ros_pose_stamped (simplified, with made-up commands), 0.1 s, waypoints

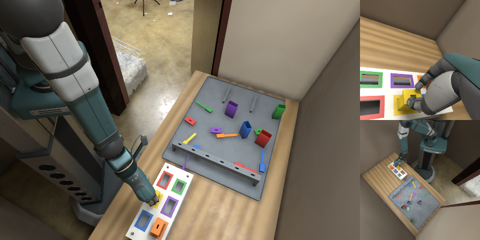R 335 -343 122, 19 6 -98, 36 -93 1, 9, tips 15 30 124, 15 64 125, 6 43 74. Base. Camera 389 -562 828, 9 58 -81, 99 -15 0
pose: {position: {x: 0.3347, y: -0.3431, z: 0.1225}, orientation: {x: -0.978, y: -0.182, z: -0.097, w: 0.013}}
gripper: {position: 0.0086}
thumb: {thumb_x: 0.0152, thumb_y: 0.0302, thumb_z: 0.1243}
index: {index_x: 0.0152, index_y: 0.0644, index_z: 0.1253}
middle: {middle_x: 0.0064, middle_y: 0.0434, middle_z: 0.0744}
base: {forward: 0.0000, left: 0.0000, turn_left: 0.000}

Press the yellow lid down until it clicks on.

pose: {position: {x: 0.3328, y: -0.3428, z: 0.1205}, orientation: {x: -0.978, y: -0.061, z: -0.201, w: 0.008}}
gripper: {position: 0.0033}
thumb: {thumb_x: 0.0152, thumb_y: 0.0342, thumb_z: 0.1243}
index: {index_x: 0.0153, index_y: 0.0599, index_z: 0.1253}
middle: {middle_x: 0.0063, middle_y: 0.0436, middle_z: 0.0728}
